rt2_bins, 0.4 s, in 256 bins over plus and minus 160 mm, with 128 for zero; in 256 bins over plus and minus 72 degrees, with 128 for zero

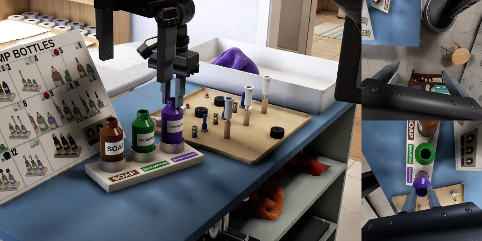R 510 -126 151, 0 1 -100, 96 -26 0, 26. L 389 359 405, 0 0 -100, -91 42 0, 110. Base. Camera 80 1046 650, 30 -86 -40, -94 -34 3

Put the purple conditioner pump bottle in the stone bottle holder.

0 128 128 120 128 128 128 255 128 128 128 128 128 128 0 128 128 128
